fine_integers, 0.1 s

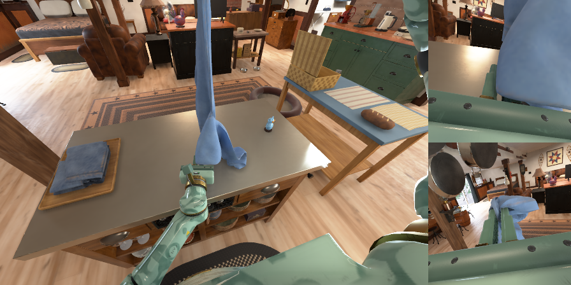R 507 -149 1605, 93 35 9, 36 -93 -1, 7. L 495 -84 1039, 95 -30 -3, -30 -95 1, 8. Base. Head -17 46. Camera 110 -24 1497, 67 -21 -72, -29 -96 0
50660,-14950,160465,-19186,-3440,-21023,720,49495,-8372,103856,20856,-3120,20237,842,0,0,0,-2994,7994

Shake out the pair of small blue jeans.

50639,-15576,159674,-19257,-3392,-20926,788,49425,-8003,104581,20831,-3947,20560,718,-19,12,1,-2991,7987
